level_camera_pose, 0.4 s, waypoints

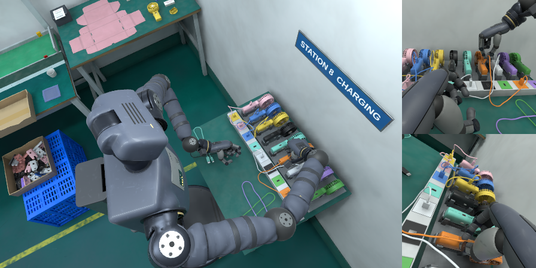R 251 1118 441, -5 100 1, -24 -2 97, 0, tips 15 33 125, 19 47 122, 6 45 63, -10 43 56, -22 42 51. L 5 1115 426, 53 70 -48, -78 18 -60, 11, tips 17 -28 107, 18 -66 108, 7 -44 74, -10 -40 66, -21 -39 60. Base. Camera 1224, -12 88 45, 99 14 0
R563779360495600501476498597000t500500500i500500500m500500500r500500500l500500500 L501779357553570452422518440011t500500500i500500500m500500500r500500500l500500500 B500500500

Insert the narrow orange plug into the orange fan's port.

R563779362498599484472515595000t502510498i501489494r500499500 Lr500500499
